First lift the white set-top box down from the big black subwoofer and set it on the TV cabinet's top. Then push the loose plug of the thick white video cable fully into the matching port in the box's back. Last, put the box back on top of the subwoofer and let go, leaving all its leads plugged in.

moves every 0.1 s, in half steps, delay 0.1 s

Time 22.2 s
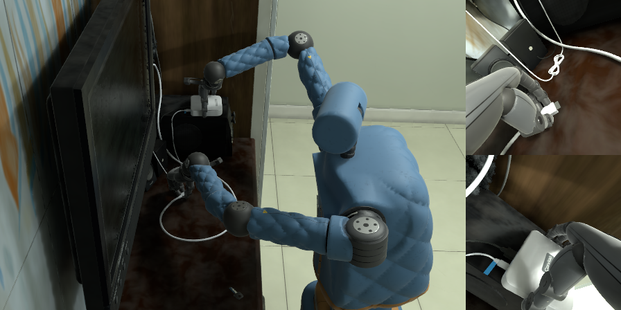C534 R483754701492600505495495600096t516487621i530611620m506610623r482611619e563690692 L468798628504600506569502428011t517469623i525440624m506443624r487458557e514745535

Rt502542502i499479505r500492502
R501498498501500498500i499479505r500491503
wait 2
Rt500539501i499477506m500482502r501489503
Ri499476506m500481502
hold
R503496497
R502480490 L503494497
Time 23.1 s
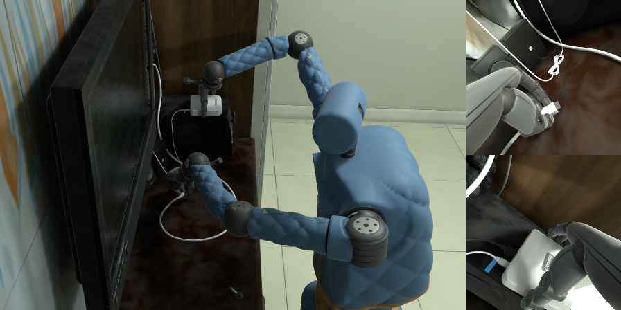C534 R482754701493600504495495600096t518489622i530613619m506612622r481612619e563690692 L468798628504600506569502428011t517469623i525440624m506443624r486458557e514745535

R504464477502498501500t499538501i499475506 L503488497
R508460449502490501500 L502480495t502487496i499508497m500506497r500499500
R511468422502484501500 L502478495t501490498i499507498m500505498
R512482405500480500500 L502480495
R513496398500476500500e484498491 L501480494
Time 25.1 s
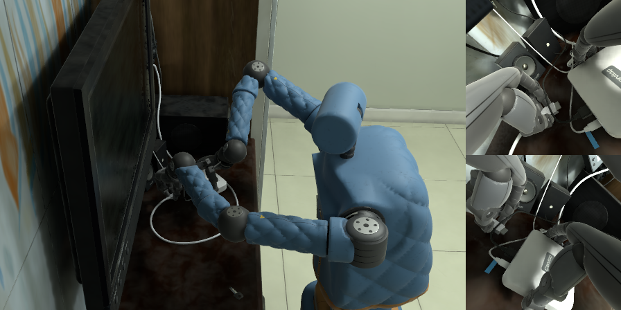C534 R486792630491600501437494578096t517489622i530613619m506612622r481612618e527711676 L460791617505600505564501423012t516469623i525440625m506443624r486457556e511742527

Ri499474506
Ri499474506
Rt498535501i499474506
Ri499474506
Ri499474506
R503498499i499474506r501488504
R503502499i499474506
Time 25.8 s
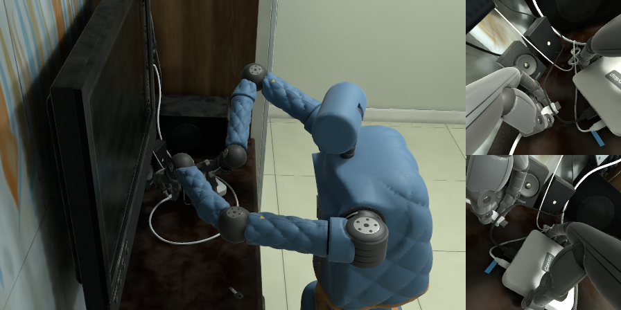C534 R486795630491600500437494578096t517489622i530613619m506612622r481613618e526712676 L459791616504600505564501423012t516469623i525440625m506443624r486457556e511742526

R503504497i499474506
R502504496t499534502i499474506m500479503r501487504
R501504498i499474506
R503506499i499474506
R503506499i499474506
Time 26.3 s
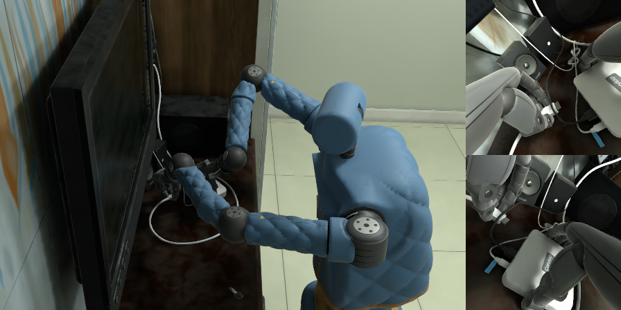C534 R486797630491600500437494578096t517489622i530612619m506612623r481612619e526713675 L459790616504600505564501423012t516469623i525440625m506443624r486457556e511742526

R501496498500500500500
R503496499
hold
hold
hold
hold
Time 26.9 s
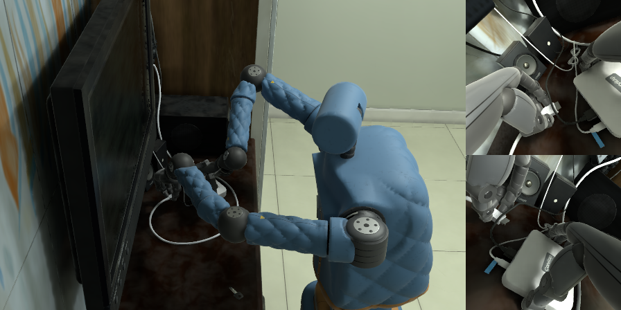C534 R486797630490600500437494578096t517489622i530612619m506611623r482612619e526713675 L459791616504600505564501423012t516469623i525440625m506443624r486457556e511742526

Rt499529502i499478505m500483502r501489503
R503498497499498497500t499512502i500491503m500493501r500495502
Rt500499500i500501500m500501500r500501500
R501498498500500500500i500501500m500501500r500501499
R501498498t499498500i500501499m500501499r500501499
Rt500499500i500501498m500501498r500502498
Rt500498500i500504497m500504497r500504497
Rt500492496i501512491m500509493r499508494
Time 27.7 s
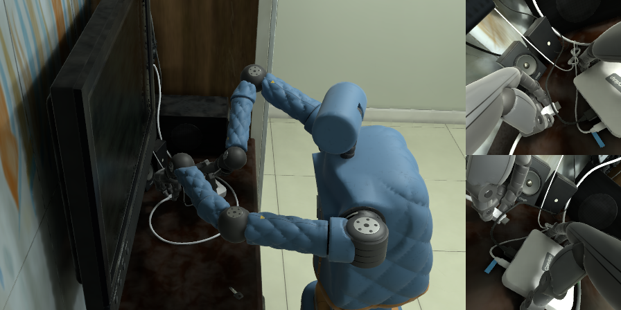C534 R486797630491600500437495577096t517483620i530615617m506614621r481615617e526713675 L459790616504600505564501423012t516469623i525440625m506443624r486457556e511742526

Rt500488493i501512491
Ri501506495m500503497r500502498
Rt500498498i500500501m500498501r500498501
Rt500501500i500496503m500495503r500496503
Ri499496504m500496503r500496503
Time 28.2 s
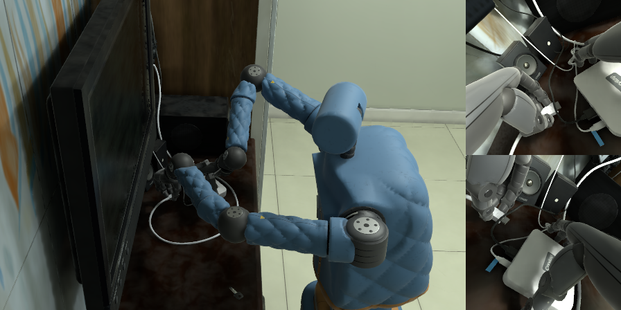C534 R486797630491600500437495577096t517476616i531626609m506621616r481621612e526713675 L459791616504600505564501423012t516469623i525440625m506443624r486457556e511742526

Ri499495504
Ri499496504
Ri499495503
Ri499496503
Ri500496502
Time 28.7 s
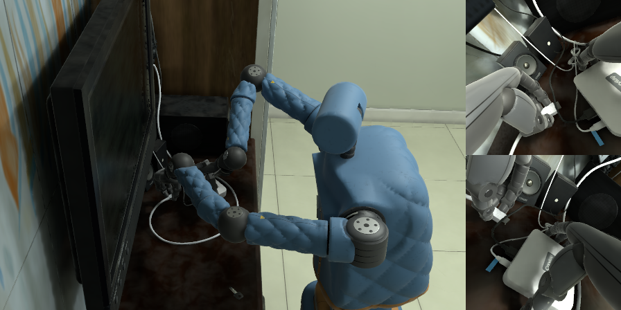C534 R486797630491600500437495577096t517477617i531620615m506617618r481617615e526713675 L459790616504600505564501423012t516469623i525440625m506443624r486457556e511742526

hold
Ri500499501
hold
R506496501497500501500i500499501
R511496505494500504500
R512496508493498506500
R512496508492498507500
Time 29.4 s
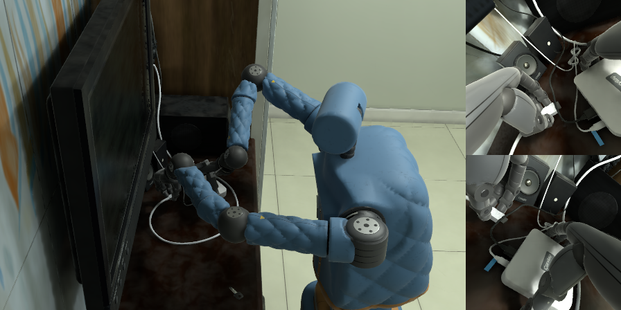C534 R486797631490599497437496578096t517477617i530617617m506617619r481617615e527713677 L459791616504600505564501423012t516469623i525440625m506443624r486457556e511742526

R512494508490500507500
R512494508491500505500i500498501
R512496508491498505500
R512498508491498505500
R509498504
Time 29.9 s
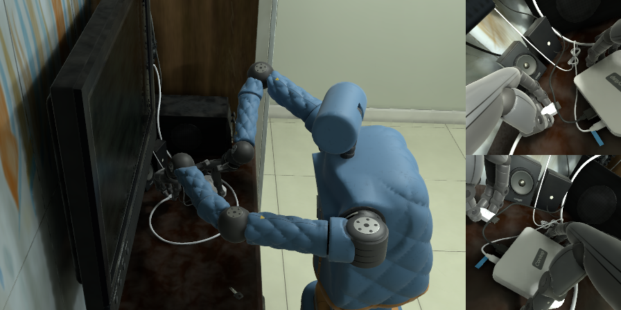C534 R489797633484598489436498577096t517477617i530616618m506617619r481617615e533715685 L459790616504600505564501423012t516469623i525440625m506443624r486457556e511742526

R504496500499500502500
hold
hold
Rt500502501m500499501r500498501 L504500502500498500500
Rt500505503m500495503r501495503 L502504505500496500500
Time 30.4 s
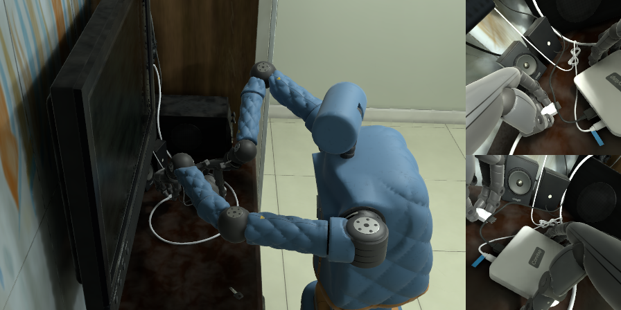C534 R490797634483598487436499577096t517477617i530616618m506617619r481617615e534715687 L459791616504600505564501423012t516469623i525440625m506443624r486457556e511742526

Rm500495503 L502508510500496500500
Rm500495503r500496503 L503510512500496500500
Rt500500499m500495503r500496503 L504508511500496500500
Rt500498499m500495503r500495503 L506506511502496501500
Rt500499499m500499500r501494502 L508504510501496503500
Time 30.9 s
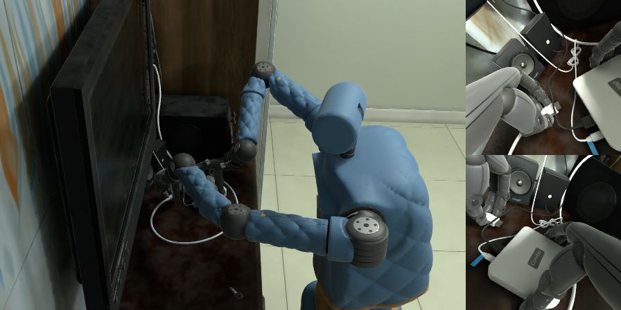C534 R490797634483598487436499577096t517482619i530615618m506611623r482610620e534715687 L459794619505600505567501426012t516469623i525440625m506443624r486457556e512743530

Rt500504503m500501499r501493501 L512502508499496502500
L512500508
Rm500499500r500501500 L513498506500498500500
Rt500517504i500492503m500494501r500502500 L513498506
Rt500534505i499482505m500489502r500502500 L511498505
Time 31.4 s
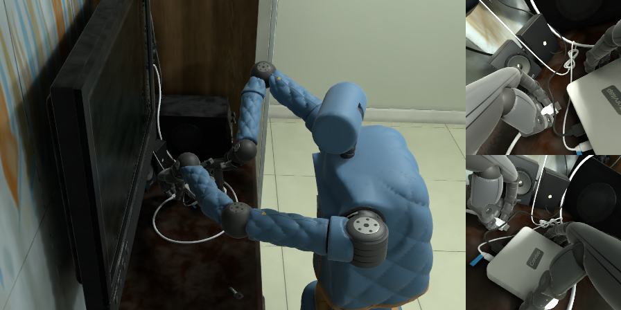C534 R490796633483598487436499576096t517482620i530615618m506611623r482606621e534715687 L462795622504600505569501428012t516469623i525440625m506443624r486457556e512744532

Rt501548503i499476506m500484502r500496501 L513498506500498500500
Rt501544502i499477505m500483502r501491502 L513498506
Rt503543502i499476506m500482502 L511498505
Ri499476506 L509498504
Ri499476506r500493502 L506496501500498500500
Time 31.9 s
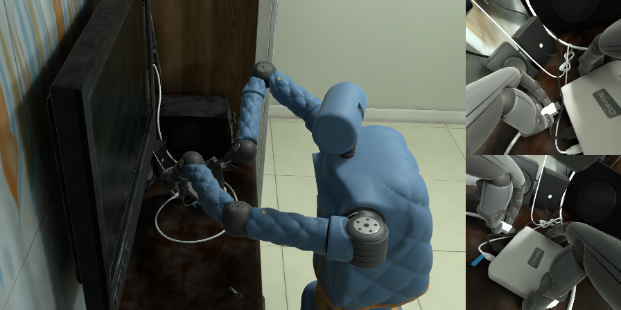C534 R490797634483598487436499577096t516488621i530612619m506610623r482607621e534715687 L464795624504600505570501428012t516469623i525440624m506443624r486457556e513743533

hold
hold
Rt503542502i498475506r500490502
hold
L504500500
Ri498475506r500491502 L506500501500502500500
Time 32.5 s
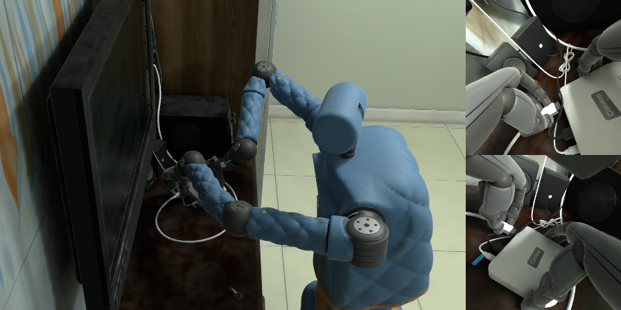C534 R490796633483598486435500576096t516488622i530613619m506611623r482607621e535715687 L464795624504600505570501429012t516469623i525440624m506443624r486457556e513743533

L508500501
L508498501
L506496501
L506496501
hold
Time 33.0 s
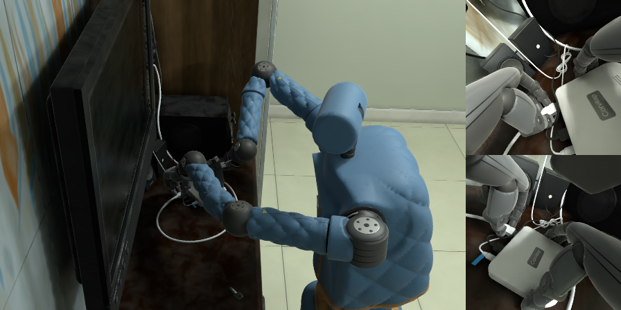C534 R490796633483598486435500576096t517488622i530613619m506611623r482607621e535715687 L465795625504600505570501428012t516469623i525440624m506443624r486457556e513744534

L507496499
Rt504542502i498475506m500481503r500491502 L508496497
Lt502486497
L507498499500504500500t502485495i499508497m500507497
L508498501502508501500t502483495i499509497m500508497
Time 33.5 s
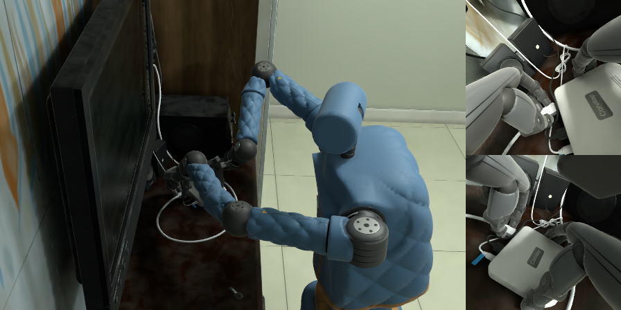C534 R490796633483598486435500576096t517488622i530613619m506611623r482607621e535715687 L466795625504600505570501428011t516469623i525440625m506443624r486457556e513743533

L507498503503510499500t502482494i499510497m500509496
L508498506501510498500
L509496509500508500500
L512496508500506500500
hold
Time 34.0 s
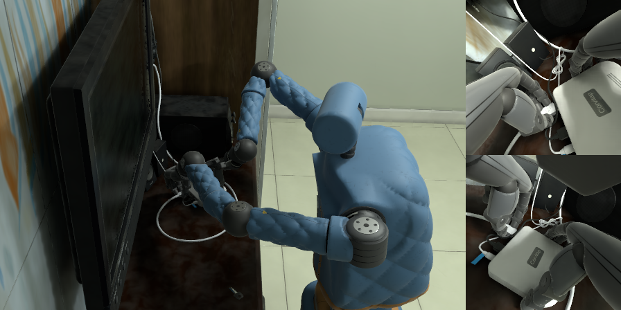C534 R490796634483598486436500577096t518487622i530613619m506611623r482607621e535715687 L466795626504600505564501423011t516469623i525440625m506443624r486457556e513744534

Rt502541502i498475506r500492502 L511498505
hold
hold
L515498507
L519498511
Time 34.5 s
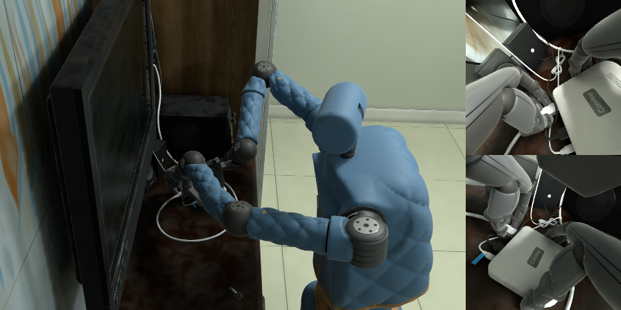C534 R490796634483598487436500577096t518487622i530613619m506611623r482607621e535715687 L467795626504600505564501423011t516469623i525440625m506443624r486457556e513744534

L522496514
L526498516501504498500
L528498517
L528498517
L526498516
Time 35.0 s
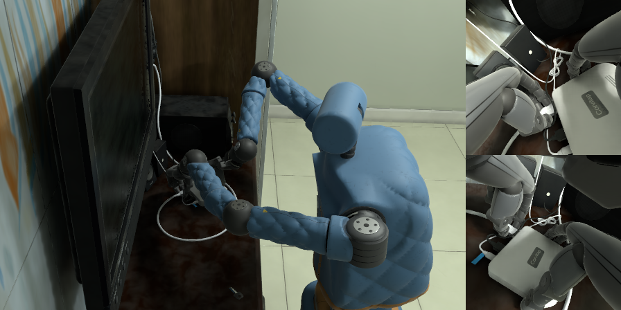C534 R491797634484598486437501578096t517487622i530613619m506611623r482607621e535715687 L468795627503600504564501423011t515468623i525440625m506442624r486457556e513744535

Rt502540502i498475506r500491502
Rt501545501i499476506m500484502r500495502
hold
Ri499476506m500483502r500493502 Lt505479493i499512496m500512495
L523500513t505474490i499515494m500515493
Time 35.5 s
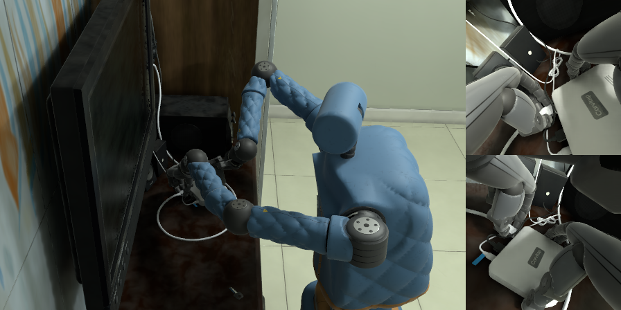C534 R491796634484598486437501578096t516488622i530613619m506611623r482608621e535715687 L468795628503600504564501423011t514468623i525440625m506442624r486457556e514744535

L523502513t506473489
L525502513i499515494
Rt504544501i498475506 L527502514t506473489
Rt502545501i499476506m500483502 L530500516
L531500518
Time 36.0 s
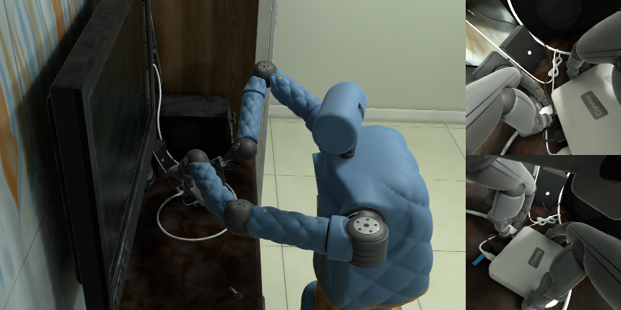C534 R491797634484598486437501578096t515488622i530613619m506611623r482608621e535715687 L468795628503600504564501423010t514468623i525440625m506442625r486457556e514744535

L533500519
L535502520
L535502520
L535500520
hold
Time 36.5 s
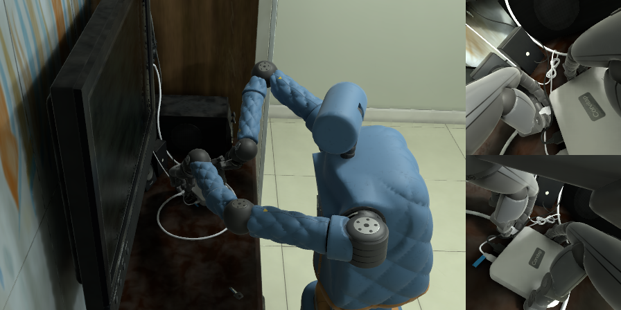C534 R492796634485598486438501578096t513488621i530613619m506612623r482608621e535715688 L470796629503600504564501423010t512467622i525440625m506441625r486457556e514744536

L529500518
hold
hold
L531498514503502497500
L532498512503498497500
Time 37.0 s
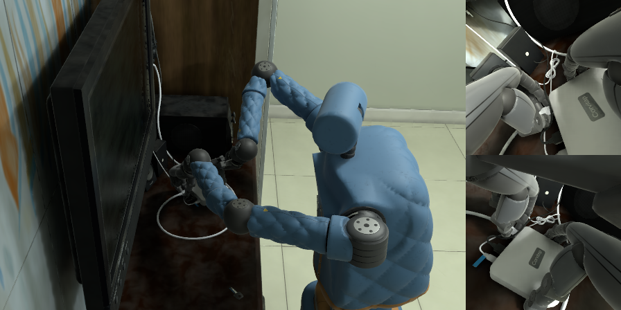C534 R492796634485598486438501578096t513488621i530613619m506612623r482608621e535715688 L470796629503600504564501424010t512467622i525440625m506441625r486457556e514744536

hold
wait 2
L528498515
L524498511
L516498507
L510498502
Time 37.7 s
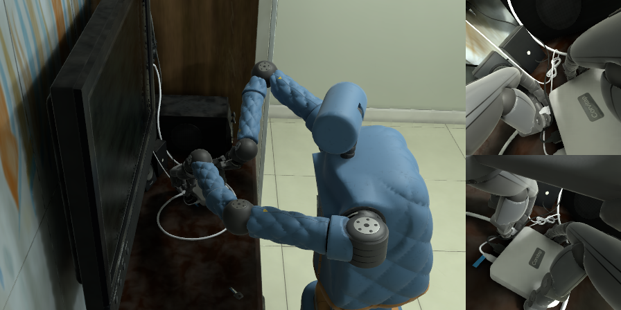C534 R492796634485598486438501578096t513488621i530613619m506612623r482608621e535715688 L470796628502600504566502425010t513467622i525440625m506441625r486457556e513743535

L505498498
L500498496i499516494m500517492
L498498495t506473489
L498498495
L499498493
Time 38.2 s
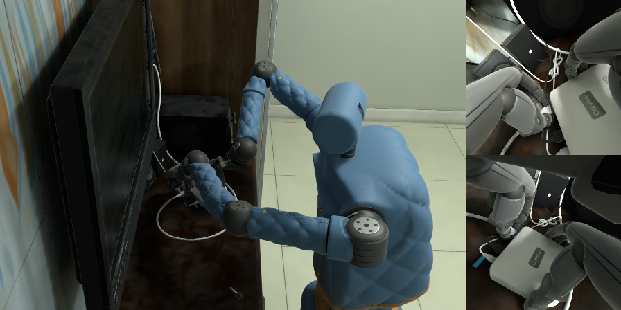C534 R490796634484598486436501577096t513489621i530613619m506612623r482609621e535715687 L468796627504600505565502424010t515468623i525440625m506442625r486457556e513744534

hold
Lt504479493i499513496m500513494
L502498496t503480494i499512496m500512495
hold
R501498498500500500500t503544501i499475506 Lt504477492i499514495m500514494
hold
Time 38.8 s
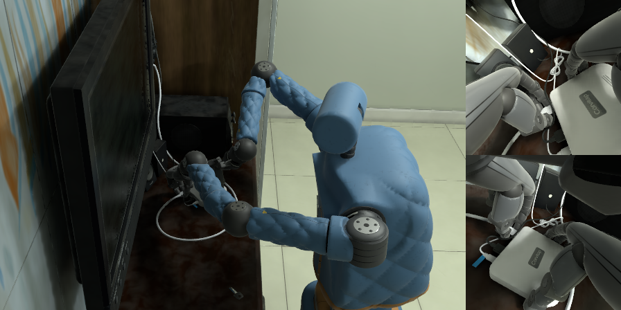C534 R490796633484598486435501576096t514489622i530613619m506612623r482609621e535715687 L468795627504600505565502424011t515468623i525440625m506442625r486457556e513744533

hold
R503496499
Rt501537502i499479505m500485502r501493502
Rt500515503i500492503m500494501r500497501 Lt503482494i499510497m500509495r500501501
Rt500499500i500501500m500501500r500501500 Lt502495498i500499499m500498498r500502506
Rt500499500i500501499m500501499r500501499 Lt501507500i501491500m500488499r500501507
Rt500499500i500501499m500502499r500502499 Lt501509500i501489499m500487499r500502509
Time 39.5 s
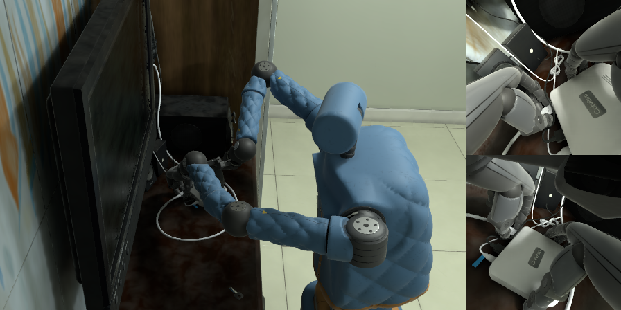C534 R490796634484598485435501576096t514486621i530615618m506613622r482610620e535715688 L468796626504600505565501424013t516469623i525438625m506440625r487459560e513744533

Rt500499500i500502498m500502498r500502498 Lt501511501i501490500m500488500r500501505
Rt500498499i500504497m500504497r500504497 L503498499t500506500i500496500m500495500r500501503
Rt502490494i501510492m500508494r499508495 Lt500503500m500499500
Rt503489494i501508494m500506495r499506496
Rt503493496i500504497m500502498
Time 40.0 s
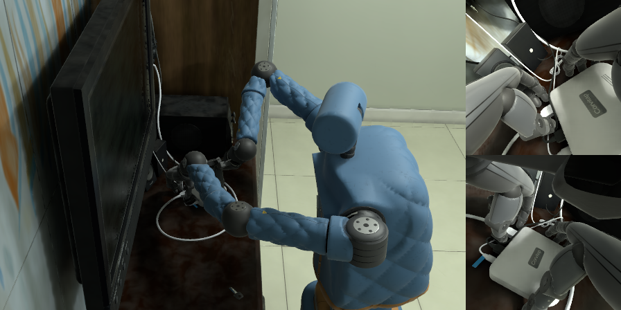C534 R490796634484598486435501576096t515479618i531622613m506620617r481616616e535715687 L468796627504600505565501424033t517478623i526429625m506428624r487460567e513744534

Rt501497499i500499502m500497502
Ri500497503
Ri500496504
Rt500501500i499495503
Ri499495503 Lt500500501
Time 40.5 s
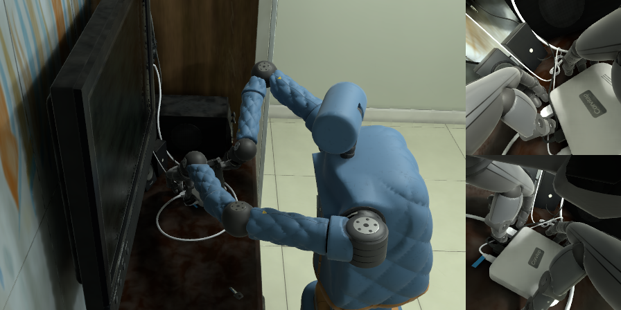C534 R490796634484598486435501576096t517476616i531621614m506618618r481618615e535715687 L468796627504600505565501424033t517478623i526429625m506428624r487460567e513744534

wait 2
Ri500499501
hold
Lt500500499
L502496496
L502484496
L500468496
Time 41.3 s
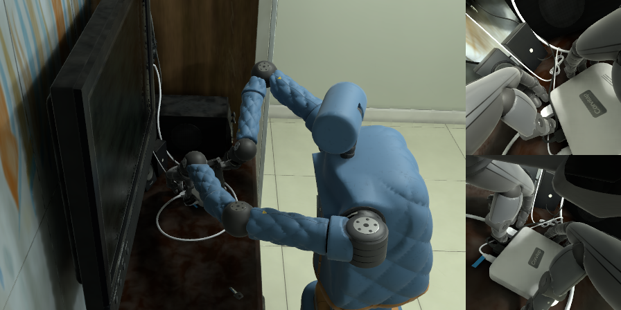C534 R490796634484598486435501576096t517477617i530616617m506618618r481618615e535715687 L468796626504600505565501424032t517478623i526429625m506428624r487460567e513744534

L500454491
L500446485
R498498495504502500500 L506442472
R493500490507502499500 L515442456
R492500488507502499500 L525446441
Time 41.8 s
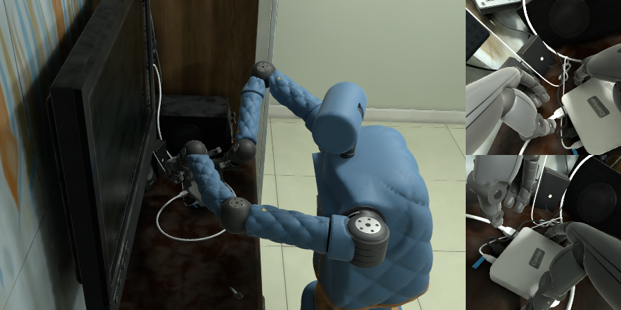C534 R489796633484598488436499577096t517477617i530616617m506618618r481618615e534715686 L468783622504600505565502424033t517478623i526429625m506428624r487460567e511738529

R493500490508502497500 L533450432
R495500491508502497500 L537452429
R495500491508502497500 L537454429
R493498490509502495500 L535456432
R493498490507502494500 L533458436
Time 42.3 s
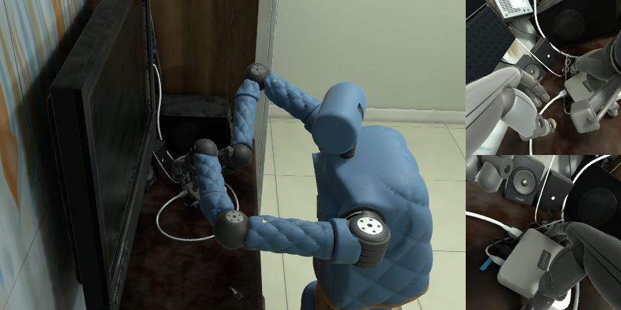C534 R487797631487599495437495578096t517477617i530616617m506618618r481618615e529714680 L476770603503600506565502424033t517478623i526429625m506429624r487460567e508730508

R493498490506502496500 L526466448
R493498492508502497500 L519476463
R496500494 L512484479
hold
hold
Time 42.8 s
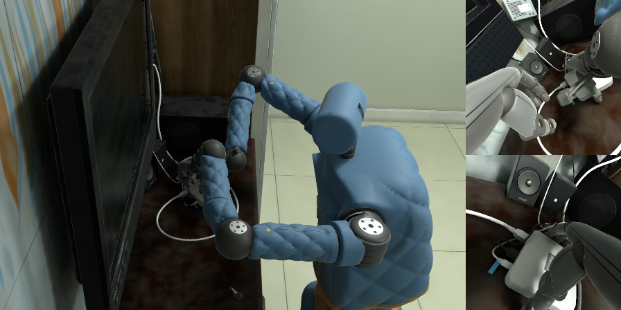C534 R485798630490600501439493579096t517477617i530617617m506618618r481618615e525713674 L481763593504600506565502424033t517478623i526429625m506429624r487460567e509726495

hold
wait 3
R502498501 L503500499
hold
hold
L503496499
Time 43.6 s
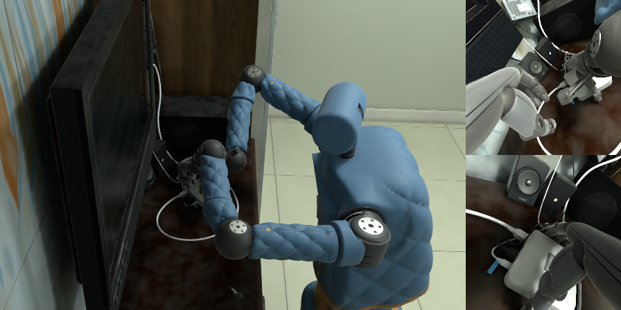C534 R485798630490600501438493579096t517477617i530617617m506618618r481618615e525713674 L481763593504600505565501424033t517478623i526429625m506429624r487460567e509726495

hold
Rt500504502i499495503m500495503r500496503
R503494499499500497500t500505502r500495503
R503492499i500499500m500495503r501495503
Rt500502501i500501499m500495503r501495503
Rt500501501m500495503r500496503 L503498499
Rt500503502m500495503r500495503
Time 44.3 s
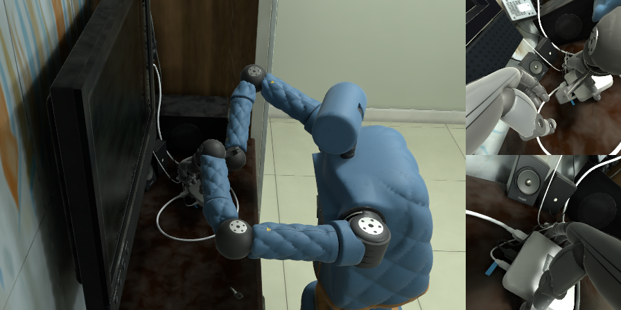C534 R485797630491600500438494579096t517482619i530615618m506612622r482612619e525713675 L481763593504600505565501424033t517478623i526429625m506429624r487460567e509726495

Rt500504502m500499500r501494502
Rt500504501i500499501m500498500r500498501
Rt500522505i499490504m500493501r500496501
Rt500539505i499480506m500486502r500494502
Rt500545503i499477505m500483502r501491502
R503498499i499479505
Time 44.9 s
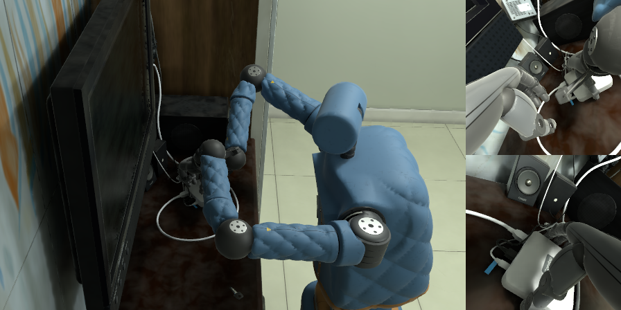C534 R485797630491600500438494579096t517486621i530611620m506609623r482610620e525713675 L481763593504600505565501424033t517478623i526429625m506429624r487460567e509726495

Rt501544502i499479505m500482502
Ri499480505
Ri499480505
R503492499t501543502i499479505
R503476499
R500456500i499477505m500480502
R500442504500502500500
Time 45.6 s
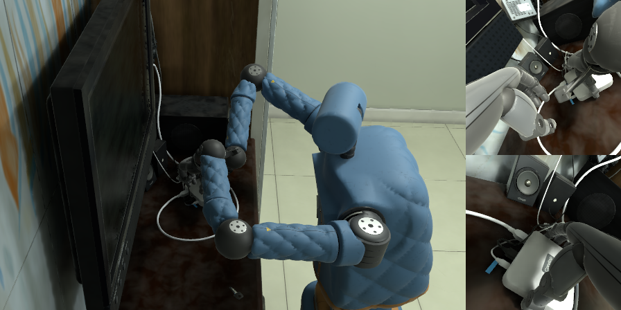C534 R486795630492600500438495579096t517488622i530612619m506611623r482611619e526712675 L481764593504600505565501424033t517478623i526429625m506429624r487460567e509726495

R501434513500504500500
R497428525500506500500
R495428535500508500500t500540502i499476506e536480532
R494428543502512501500e534486531
R492428551502514501500
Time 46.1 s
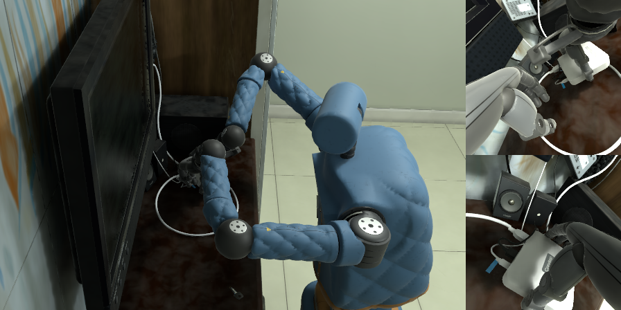C534 R485778635492600500442495581096t517489622i530613619m506611623r482611619e535704681 L481763593504600505565502424033t517478623i526429625m506429624r487460567e509726495

R493426554499512502500
R493428554499512502500
R492430556502514501500
R493432558502514501500
R495438564500514500500
